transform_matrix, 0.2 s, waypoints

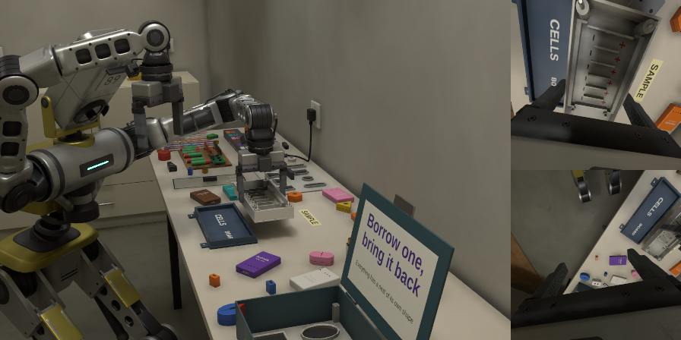R 394 -85 1109, 0 0 -100, 0 100 0, 110. L 465 219 885, 0 1 -100, 72 70 1, 99. Base. Camera 1204 -1078 1430, -48 82 -30, 87 50 -3
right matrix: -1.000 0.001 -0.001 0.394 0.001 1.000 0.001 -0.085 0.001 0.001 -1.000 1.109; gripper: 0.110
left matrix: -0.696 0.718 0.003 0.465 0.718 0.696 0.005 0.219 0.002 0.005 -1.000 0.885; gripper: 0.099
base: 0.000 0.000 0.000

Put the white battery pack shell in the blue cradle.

right matrix: -1.000 0.000 0.000 0.394 0.000 1.000 0.000 -0.085 0.000 0.000 -1.000 1.109
left matrix: -0.699 0.715 -0.003 0.457 0.715 0.699 0.003 0.217 0.004 0.000 -1.000 0.883; gripper: 0.085
